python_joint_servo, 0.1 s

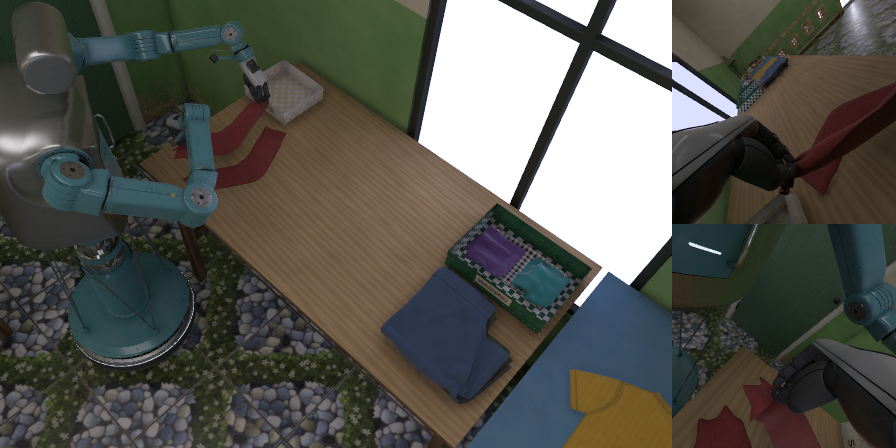R joints 67 13 -75 101 83 -68 -32, 342 83 153, -1 4 -100, -36 93 4, 0, tips 16 43 123, 21 56 125, 4 55 124. L joints 66 27 -44 58 80 -73 -51, 618 196 153, 2 -3 -100, -42 90 -4, 0, tips 16 -43 122, 20 -56 125, 4 -54 124. Torso joints 322. Base. Camera 304 -1265 1538, 22 53 -82, 94 -35 3
right.servo_j([1.176, 0.235, -1.311, 1.762, 1.445, -1.180, -0.563])
right.gripper.move(0.000)
right.move_thumb(0.016, 0.043, 0.123)
right.move_index(0.021, 0.056, 0.125)
right.move_middle(0.004, 0.055, 0.124)
left.servo_j([1.157, 0.471, -0.760, 1.008, 1.395, -1.274, -0.886])
left.gripper.move(0.000)
left.move_thumb(0.016, -0.043, 0.122)
left.move_index(0.020, -0.056, 0.125)
left.move_middle(0.004, -0.054, 0.124)
torso.move(0.322)
base.move(0.000, 0.000, 0.000)

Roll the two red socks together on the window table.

right.servo_j([1.203, 0.264, -1.281, 1.785, 1.487, -1.212, -0.562])
right.move_thumb(0.017, 0.057, 0.117)
right.move_index(0.020, 0.043, 0.120)
right.move_middle(0.004, 0.051, 0.122)
left.servo_j([1.216, 0.447, -0.804, 0.977, 1.420, -1.280, -0.873])
left.move_thumb(0.017, -0.057, 0.116)
left.move_index(0.020, -0.044, 0.120)
left.move_middle(0.004, -0.052, 0.122)
